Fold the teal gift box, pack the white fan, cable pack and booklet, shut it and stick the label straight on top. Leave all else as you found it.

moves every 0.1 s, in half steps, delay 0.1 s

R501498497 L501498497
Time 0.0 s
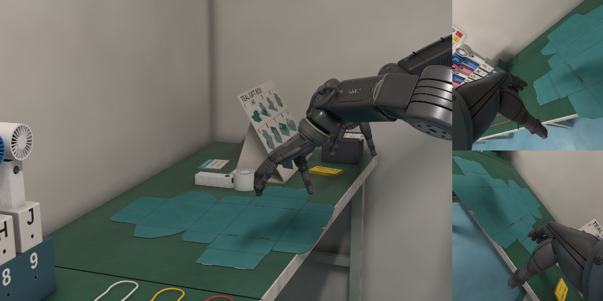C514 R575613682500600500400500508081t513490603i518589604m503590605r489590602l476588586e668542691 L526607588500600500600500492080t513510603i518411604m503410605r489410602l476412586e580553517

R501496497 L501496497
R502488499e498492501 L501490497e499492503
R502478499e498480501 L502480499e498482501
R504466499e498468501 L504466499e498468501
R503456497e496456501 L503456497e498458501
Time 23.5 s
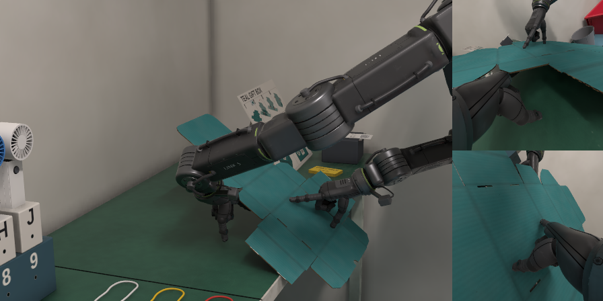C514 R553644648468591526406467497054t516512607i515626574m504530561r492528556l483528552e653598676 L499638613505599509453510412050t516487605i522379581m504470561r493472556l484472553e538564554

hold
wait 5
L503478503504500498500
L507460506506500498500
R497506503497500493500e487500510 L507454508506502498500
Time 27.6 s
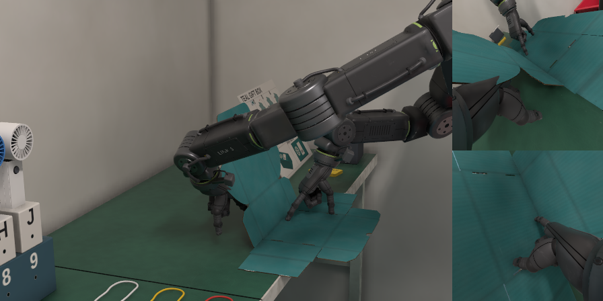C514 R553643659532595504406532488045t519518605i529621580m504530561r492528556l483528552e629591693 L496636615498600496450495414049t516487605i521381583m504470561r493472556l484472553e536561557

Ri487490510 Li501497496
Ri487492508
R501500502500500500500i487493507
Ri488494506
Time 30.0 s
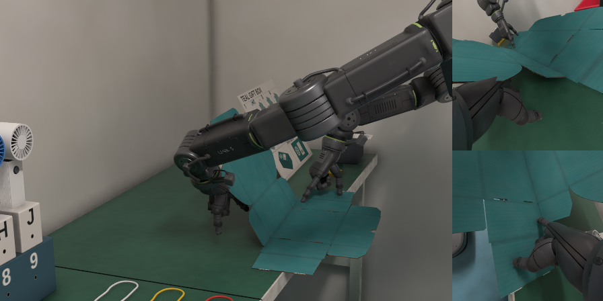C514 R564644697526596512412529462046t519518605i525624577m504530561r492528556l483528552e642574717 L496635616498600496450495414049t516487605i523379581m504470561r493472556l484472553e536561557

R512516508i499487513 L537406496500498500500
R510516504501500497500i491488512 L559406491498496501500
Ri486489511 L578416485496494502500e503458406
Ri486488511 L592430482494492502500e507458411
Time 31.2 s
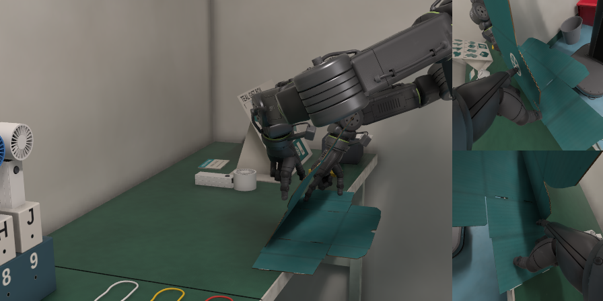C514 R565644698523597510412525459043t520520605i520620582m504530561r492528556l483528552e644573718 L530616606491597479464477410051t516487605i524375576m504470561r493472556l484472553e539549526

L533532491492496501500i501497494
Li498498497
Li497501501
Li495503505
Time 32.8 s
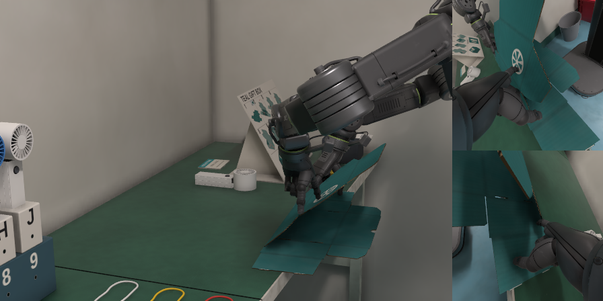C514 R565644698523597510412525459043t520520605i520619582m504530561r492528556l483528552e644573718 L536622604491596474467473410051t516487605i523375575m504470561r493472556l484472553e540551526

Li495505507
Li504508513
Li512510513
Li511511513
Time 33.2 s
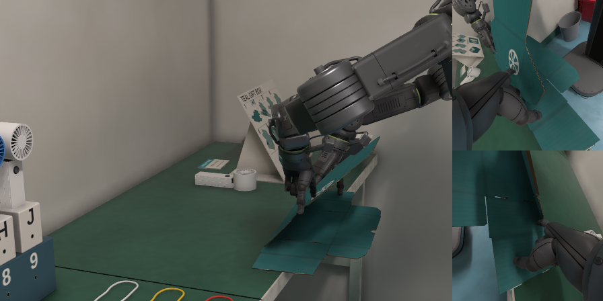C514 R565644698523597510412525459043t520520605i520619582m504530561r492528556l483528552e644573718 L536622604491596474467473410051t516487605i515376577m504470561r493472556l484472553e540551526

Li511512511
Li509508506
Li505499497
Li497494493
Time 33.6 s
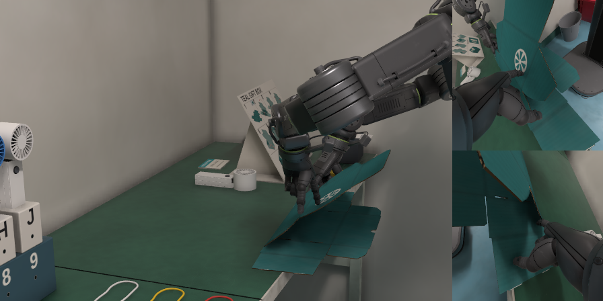C514 R565644698523597510412525459043t520520605i520619582m504530561r492528556l483528552e644573718 L536622604491596474467473410045t516487605i529389590m504470561r493472556l484472553e540551526

Li489490490
Li489488486
Li488490487
Li491495492
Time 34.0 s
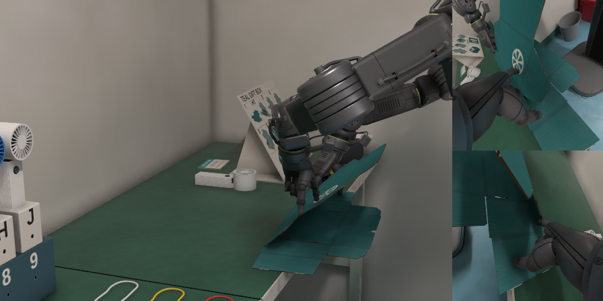C514 R565644698523597510412525459043t520520605i520619582m504530561r492528556l483528552e644573718 L536622604491596474467473410050t516487605i521379579m504470561r493472556l484472553e540551526

Li498501501
Li508508512
Li512508511
Li512508511
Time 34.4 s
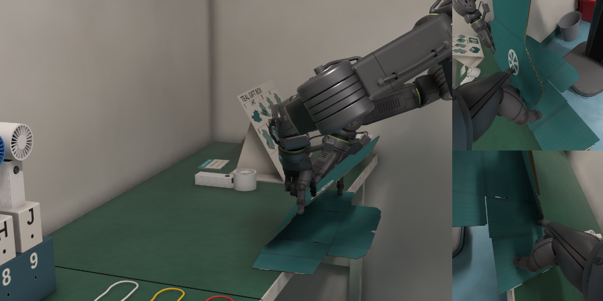C514 R565644698523597510412525459043t520520605i520619582m504530561r492528556l483528552e644573718 L536622604491596474467473410051t516487605i516376576m504470561r493472556l484472553e540551526

Li511510510
Li509508507
Li503503502
Li495494494
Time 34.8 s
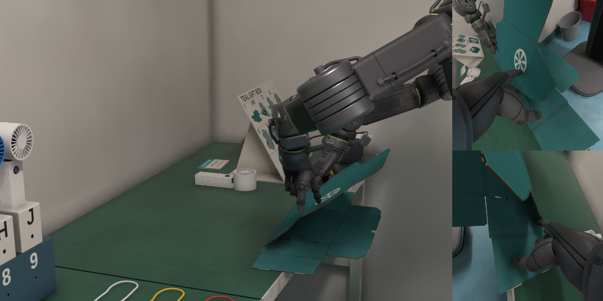C514 R565644698523597510412525459043t520520605i520619582m504530561r492528556l483528552e644573718 L536622604491596474467473410046t516487605i530386588m504470561r493472556l484472553e540551526

Li488494494
L484490515506500498500i488494493
L459472536517498495500i488496493
L429476544525502492500i496497495
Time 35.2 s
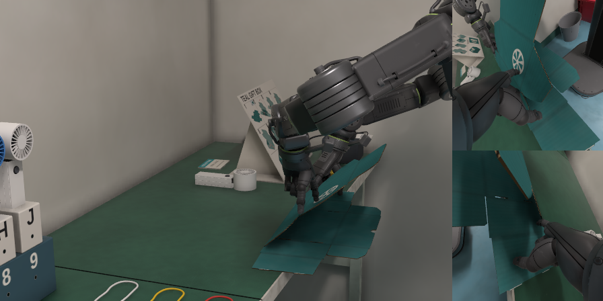C514 R565644698523597510412525459043t520520605i520619582m504530561r492528556l483528552e644573718 L536622604491596475467473410049t516487605i520380582m504470561r493472556l484472553e540551526

L406496538525506492500i504499500
L393520524520510492500i507501503
L389534513519510492500i506502504
L393542492516508496500e492522540
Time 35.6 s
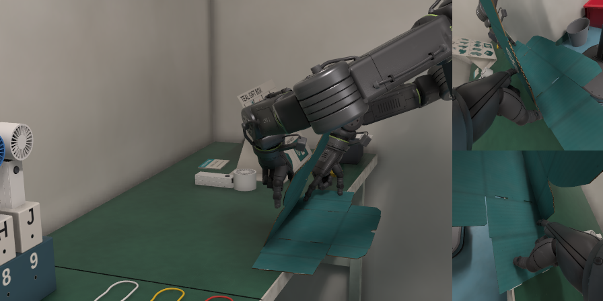C514 R565644698523597510412525459043t520520605i520619582m504530561r492528556l483528552e644573718 L523621610495599487463486408050t516487605i519378579m504470561r493472556l484472553e539552529

L400548467512504497500
L416548441
L430544423503496501500i500500499
L449536406501492502500
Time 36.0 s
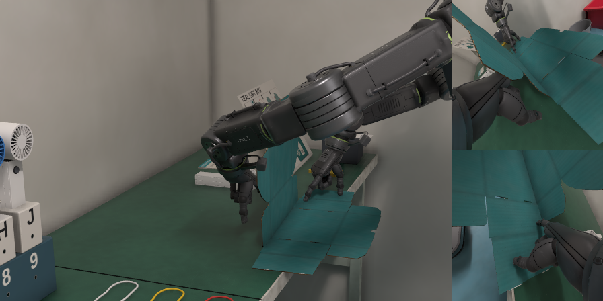C514 R565644698523597510412525459043t520520605i520619582m504530561r492528556l483528552e644573718 L507628606498600495460494409049t516487605i522379581m504470561r493472556l484472553e538556535

L465528393501488502500i500499498
L506516398494482502500
L557506416487472505500i501497496e538464402
L596504459481470506500e536462412
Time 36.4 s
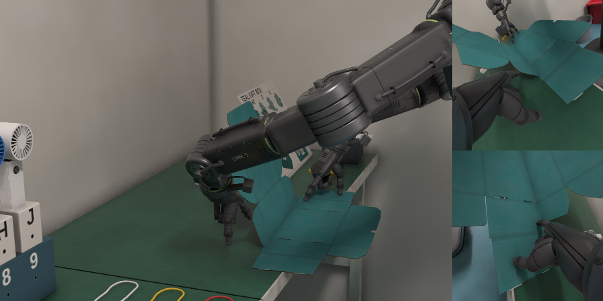C514 R565644698523597510412525459043t520520605i520619582m504530561r492528556l483528552e644573718 L500633590498600495465495406049t516487605i522381583m504470561r493472556l484472553e542557529

L613508508481472506500e523474445
L611516556482480503500e505498491
L602522592484486502500e489518531
L584524617486490502500e477534566
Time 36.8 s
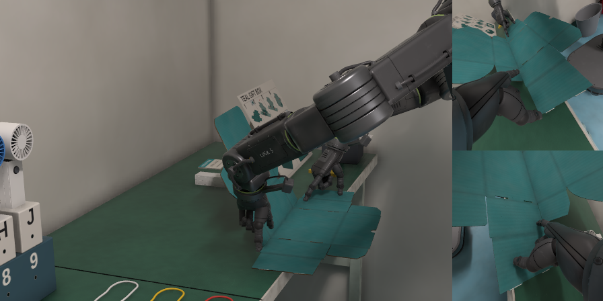C514 R565644698523597510412525459042t520520605i519619582m504530561r492528556l483528552e644573718 L516634587496599484480483403049t516487605i523380582m504470561r493472556l484472553e546552518

L569524632486492502500e470544592
L553526625488492503500
L538530605490494502500
L527536571
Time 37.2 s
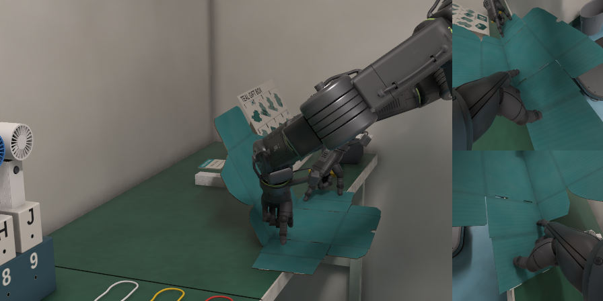C514 R565644698523597510412525459042t520520605i519619582m504530561r492528556l483528552e644573718 L527638605496597476485475404049t516487605i523380582m504470561r493472556l484472553e542559531

L515542542
L508536519
L503524507
Li500496494
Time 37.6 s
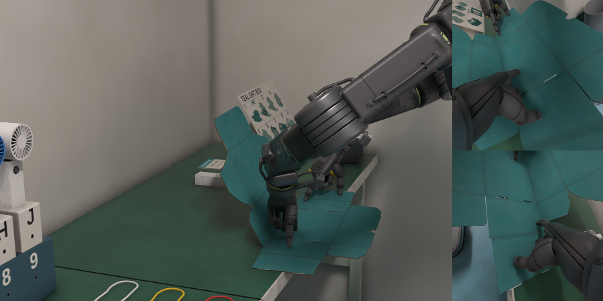C514 R565644698523597510412525459042t520520605i519619582m504530561r492528556l483528552e643573718 L530644614497596473487473405050t516487605i523379581m504470561r493472556l484472553e541564539

L502512506496500502500i500495493
L502510506t501501500
Lt501503501i500496493
Lt502500501i500498497
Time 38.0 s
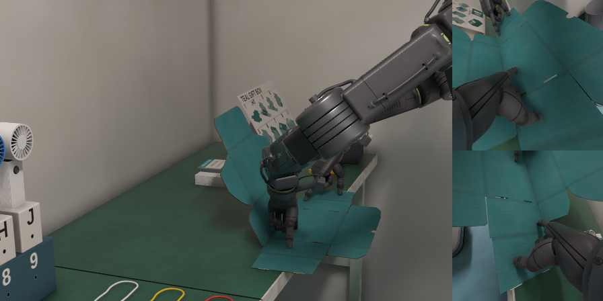C514 R565644698523597510412525459042t520520605i518619582m504530561r492528556l483528552e643573718 L530645615496597474487474404055t516490605i523374574m504470561r493472556l484472553e541564540

R510496504 Lt503496501i501500500
R516464498 Lt503496501i501502503
R536450477500504500500i507502498 Lt504496501i500505507
R560456445497502508500i513508492
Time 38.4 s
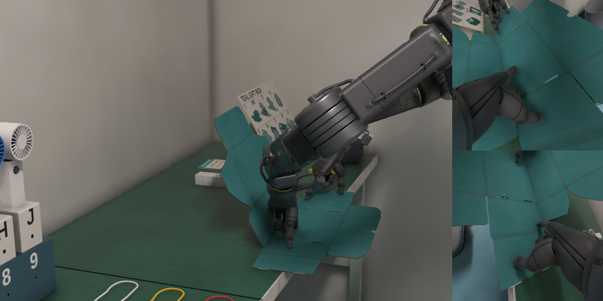C514 R566643698523597511412526460041t519519605i514615586m504530561r492528556l483528552e644572719 L530645615496596473487472405057t517491606i524373573m504470561r493472556l484472553e541564540

R579472423495502513500i511508492 Lt502495498i498509511
R564486435i502501498 Li497512514
R538494461i498499501 Lt502494497i496512514
R515498483i497499501 Lt502493497i497512513
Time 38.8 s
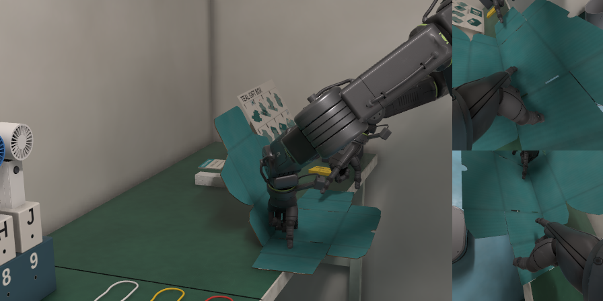C514 R576637690518598509410521461045t519519605i526621580m504530561r492528556l483528552e654568721 L530645615496596474487474404055t518491605i523375575m504470561r493472556l484472553e541564540

Lt501495499i498512513
Lt500497501i500513513
hold
L501500497500500500500t498501502i500504505
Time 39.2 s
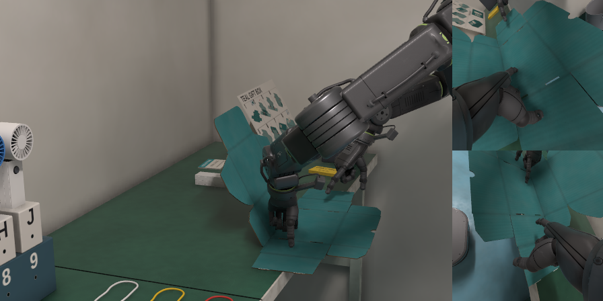C514 R577637688518598508410520461044t519519605i523620581m504530561r492528556l483528552e656567721 L531645616496597475487475404051t519487603i522377578m504470561r493472556l484472553e541564539

Lt497501502i500506507
hold
Lt497501501i501506508
Lt497503500
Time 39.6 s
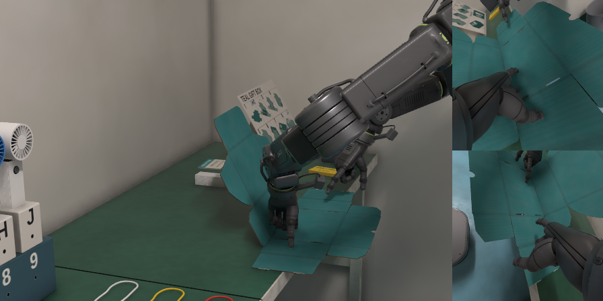C514 R577637688518598508410520460044t519519605i523620581m504530561r492528556l483528552e656567721 L531644616497597476487475404051t518488606i523378580m504470561r493472556l484472553e541564539

R509498490499500503500 L499506492t497506500i500507508
R527498470497498508500 L498512484494500500500
R550498447495498513500 L497516477490500502500t500497499i500498498
R573498425494498517500 L498514479t501493498i499497495
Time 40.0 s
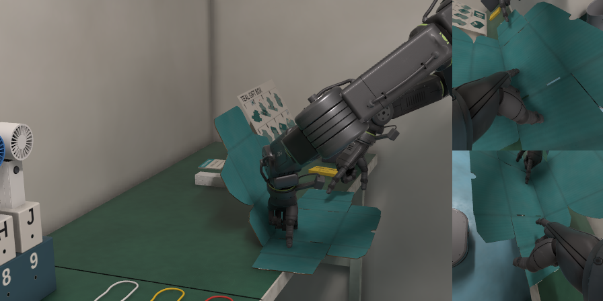C514 R578637687517598507410518460044t519519605i523620581m504530561r492528556l483528552e657567721 L530645616497597476487476404055t515493606i523378580m504470561r493472556l484472553e541564539

R587500411492502518500 Lt502492497i498497494
R589506399492504518500 Li498497495
R582514393492508518500 Lt503495500
R570524385492514518500 Lt504496502i499500501
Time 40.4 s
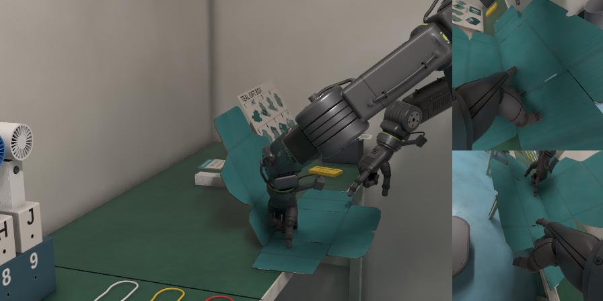C514 R590637674507600504409508460044t519518605i523620581m504530561r492528556l483528552e668565718 L530645614496596472487472405054t515488603i523373572m504470561r493472556l484472553e541564539

R560532383494518517500 Lt505491501i499504506
R557536380494522517500
R549546387494522517500
R537564405494520522500 Lt503499500i500511514
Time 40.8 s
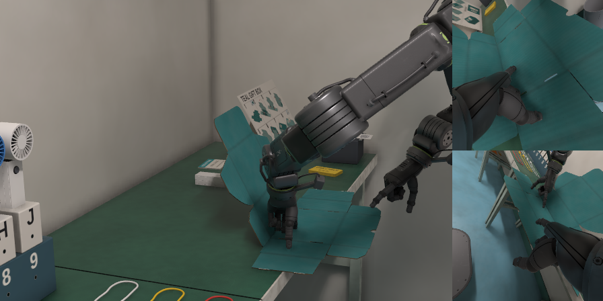C514 R601642656497600499405497468044t519518605i523620581m504530561r492528556l483528552e682573703 L530645614496596472487471405053t516488605i523373572m504470561r493472556l484472553e541564540

R518580428495516524500 Lt504502500
R497584451495512524500 Lt504506500i500512514
R473574466495508519500 Lt504506501i500512514
R451548475 Lt504504501
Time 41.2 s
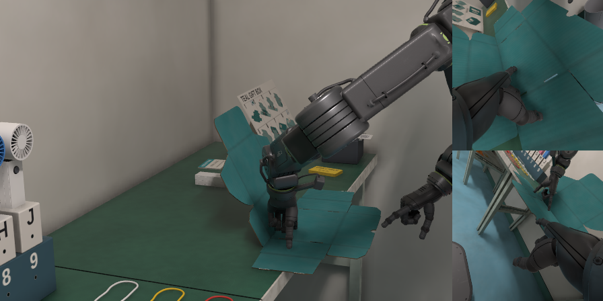C514 R604653643485599497404484478044t519518605i523620581m504530561r492528556l483528552e691579680 L530645615496596473487473405054t517489605i523375575m504470561r493472556l484472553e541564540

R439516482 Li500512514
R451480490501500502500
R466452496
R479436502i500501500
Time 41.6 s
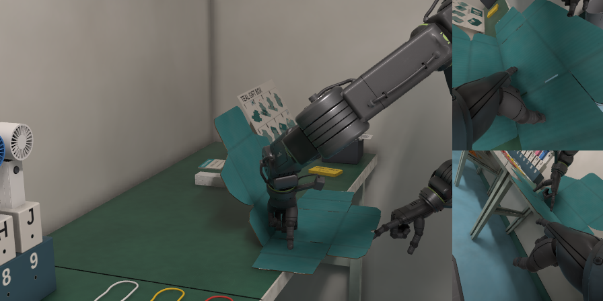C514 R596658640480598496404479480044t519518605i523620582m504530561r492528556l483528552e687584674 L530645615496596474487474404057t519493606i523375576m504470561r493472556l484472553e541564539

R481430506501496497500i500502499
R476430510501492493500i499503497
R470434517502488488500i498503496
R463440521503484486500i498505493
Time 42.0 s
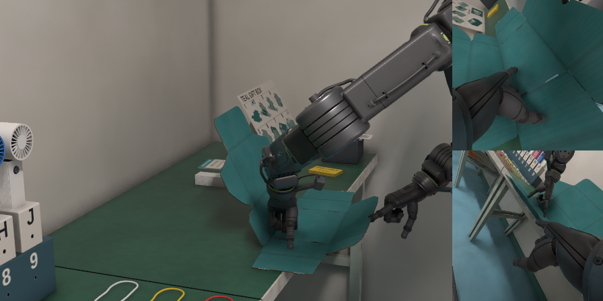C514 R593648641481598496404481478044t519518605i523620582m504530561r492528556l483528552e685584680 L530645615496597474487474404057t519493606i523375576m504470561r493472556l484472553e541564539

R457446526504480483500i498505493
R451450529505478481500
R447456530507474480500
R442464532507472480500i499505493
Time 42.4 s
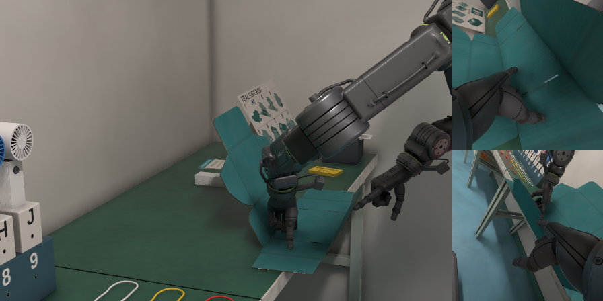C514 R586639645490599497406490469045t519518605i522621581m504530561r492528556l483528552e674584694 L530645615496597474487474404057t519493606i523375576m504470561r493472556l484472553e541564539

R438472534507472480500i500505493
R435480537510470481500i500504493
R433488536510470481500i501504493
R433496536511470480500i501504493
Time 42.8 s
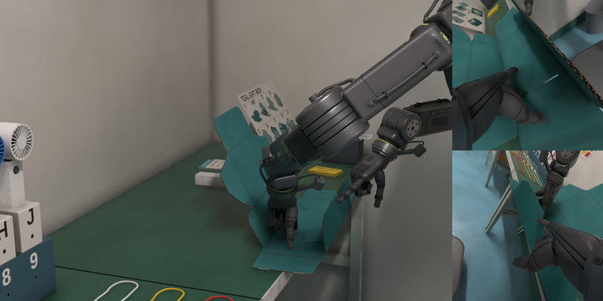C514 R578635650501600501411502454046t519518605i523625576m504530561r492528556l483528552e658584703 L530645615496597474487474404057t519493606i523375576m504470561r493472556l484472553e541564539

R439500531510474483500i500504493
R459500521508482488500i498503494
R476498510i496502497
R490498502501496497500i495500500
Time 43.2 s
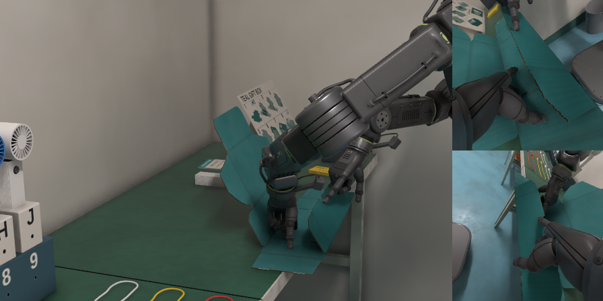C514 R568635655510599508420513442047t519518605i525627573m504530561r492528556l483528552e644583707 L530645615496597474487474404057t519493606i524376576m504470561r493472556l484472553e541564539

Ri494498502
Ri495495508
R500500500i496489513
Ri498488513
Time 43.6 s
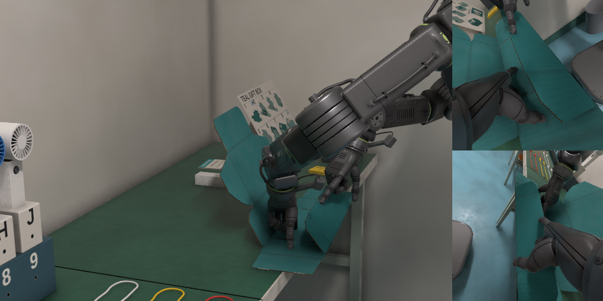C514 R567634656511599509421514440047t519518605i521625575m504530561r492528556l483528552e642583707 L530645615496597474487474404057t519493606i524376576m504470561r493472556l484472553e541564539

Ri501487513
Ri504491508
R512500493499504503500i506498502
R540496482495512509500i506507493
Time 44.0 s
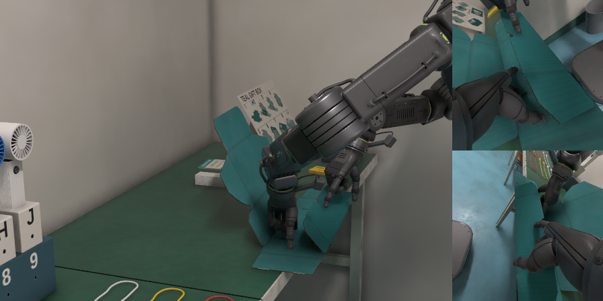C514 R567634656510599508421513440040t519518605i522612590m504530561r492528556l483528552e642583708 L530645615496597474487474404057t519493606i524376576m504470561r493472556l484472553e541564539

R569494474492518512500i503512487
R591502480492518512500i498512486
R595512500495514509500i492511485
R589524528497506503500i488507490
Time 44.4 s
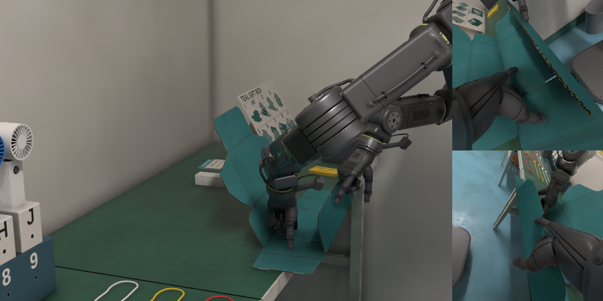C514 R576634653506600504416507446045t519518605i527622579m504530561r492528556l483528552e652582708 L530645615496597474487474404057t519493606i524376576m504470561r493472556l484472553e541564539

R577532557498496501500i493500500
R562538589500486500500i500494509
R546538613501476497500i504493510
R530532628504470494500i504495506
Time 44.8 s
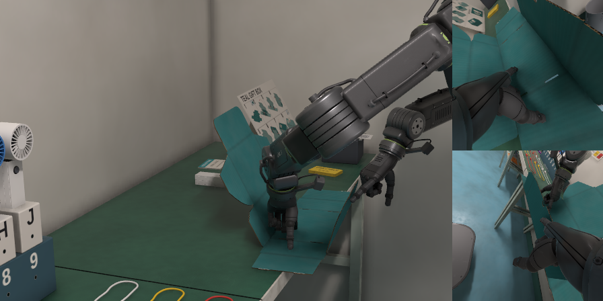C514 R589639661504600503416505446047t519518605i518625575m504530561r492528556l483528552e664573714 L530645615496597474487474404057t519493606i523376576m504470561r493472556l484472553e541564539

R517524633507466491500i503498503
R503512628509466490500
R486500614510468492500
R465484583506474493500
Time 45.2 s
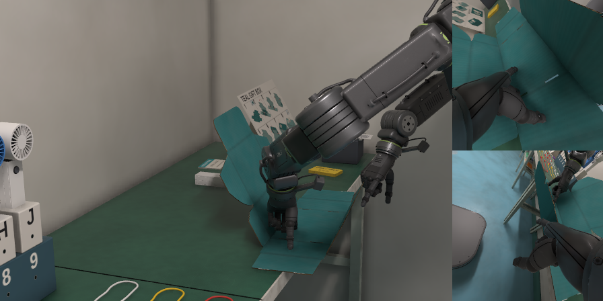C514 R592644681507600507428510432045t519518605i523621581m504530561r492528556l483528552e660559725 L530645615496597474487474404057t519493606i524376576m504470561r493472556l484472553e541564539

R446472552503480497500
R433468525501480497500
R426468504502480499500
R425470485502476499500i499500499
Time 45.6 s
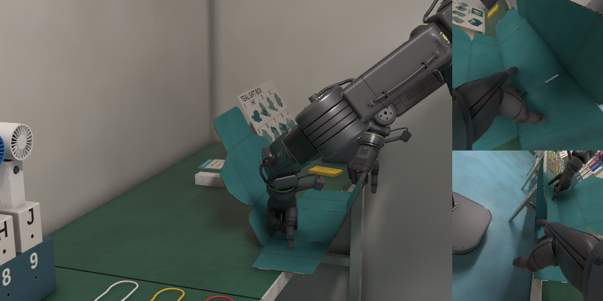C514 R585641693509599511437514423044t519518605i523621582m504530561r492528556l483528552e654556727 L530645615496597474487474404057t519493606i524376576m504470561r493472556l484472553e541564539

R429476468500476500500i498502497
R434482454500474500500i498503495
R444488441500474500500i498504495
R459496430501472502500i499503496
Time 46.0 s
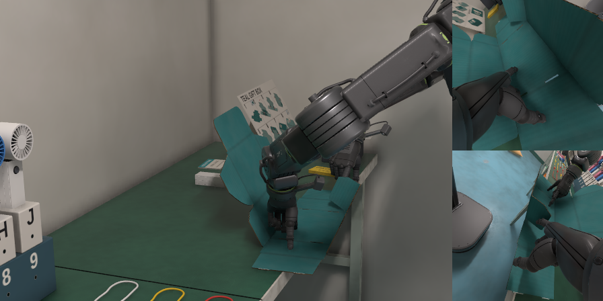C514 R574637689507599512448514416044t519518605i522620581m504530561r492528556l483528552e645562726 L530645615496597474487474404057t519493606i524376576m504470561r493472556l484472553e541564539

R478506425501474502500i501502498
R500516425501476502500i502499502
R514520434500482500500i504496506
R516516455500488500500i504495507
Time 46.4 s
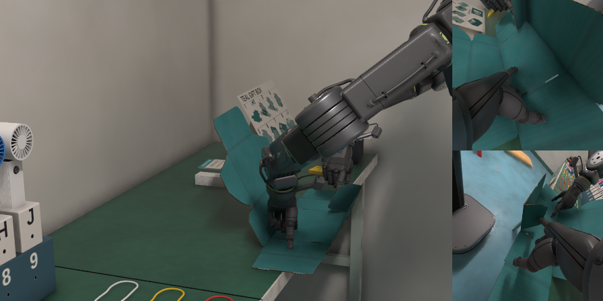C514 R569637679505599513461514409045t519518605i522623579m504530561r492528556l483528552e638567722 L530645615496597474487474404057t519493606i524376576m504470561r493472556l484472553e541564539

Ri503494507
Ri501496504
Ri499502497
Ri496505494
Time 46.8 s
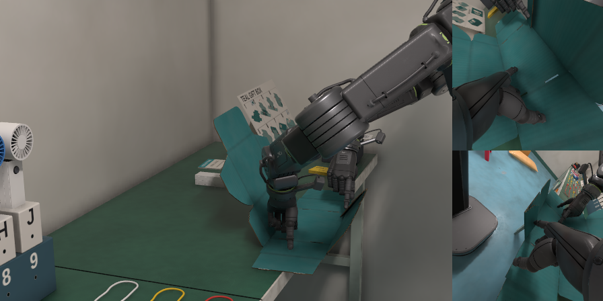C514 R571639673504599513466514407042t519518605i525617586m504530561r492528556l483528552e637569720 L530645615496597474487474404057t519493606i524376576m504470561r493472556l484472553e541564539

Ri494506493
Ri494505493
Ri497505493
R498500496i502505494
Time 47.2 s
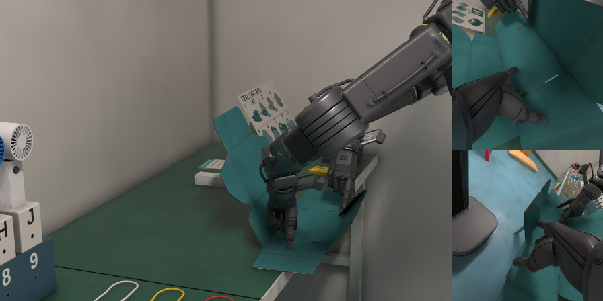C514 R571640673504599513466514407044t519519605i518620583m504530561r492528556l483528552e637570720 L530645615496597474487474404057t519493606i524376576m504470561r493472556l484472553e541564539

Ri507504494
Ri512504494
Ri513503493
Ri510503493
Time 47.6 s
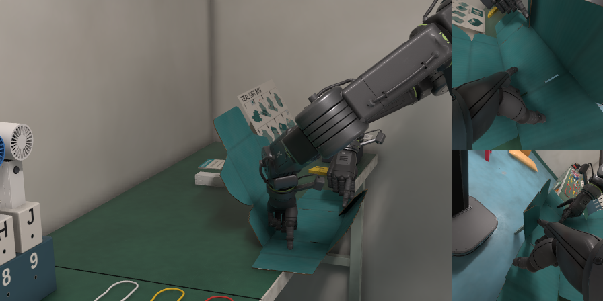C514 R571640673504599513466514407046t519518605i524623578m504530561r492528556l483528552e637570720 L530645615496597474487474404057t519493606i524376576m504470561r493472556l484472553e541564539

Ri503503494
Ri494504494
R497498499i487504495
R483492518500504500500i488500501
